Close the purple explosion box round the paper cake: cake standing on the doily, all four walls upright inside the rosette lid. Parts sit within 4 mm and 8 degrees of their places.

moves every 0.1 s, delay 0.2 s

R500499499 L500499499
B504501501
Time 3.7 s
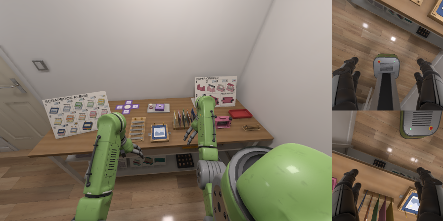C539 R548650368500600500412500453126t518426647i518574647m482574647r482426647e541615296 L453640324500600500589500546126t518574647i518426647m482426647r482574647e452605252

B515502503
L498500499 B526503504
L496502502 B530504505
B523503504
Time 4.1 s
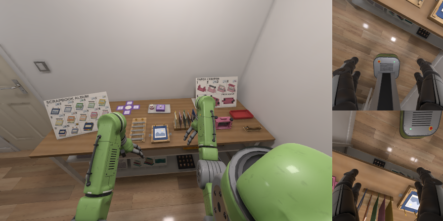C539 R547649369499600501412500453126t518426647i518574647m482574647r482426647e541615297 L452640325500600500589500546126t518574647i518426647m482426647r482574647e451605253

R498500500 B511501502
B503500500
hold
B501500500
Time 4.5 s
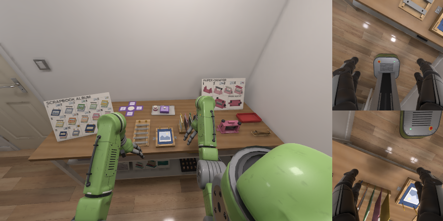C540 R549650366500600499412500453126t518426647i518574647m482574647r482426647e544614292 L454641322501600499589500546126t518574647i518426647m482426647r482574647e454605248

B503501501
B505501501
B506501501
B507501501
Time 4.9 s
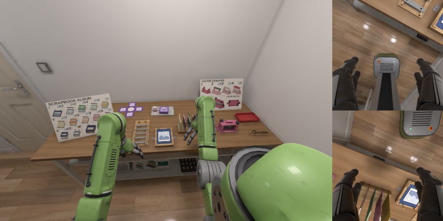C539 R547650369500600500412500453126t518426647i518574647m482574647r482426647e541615297 L452640325500600500589500546126t518574647i518426647m482426647r482574647e451605253

B508501501
B508501502
B508501502
B509501502
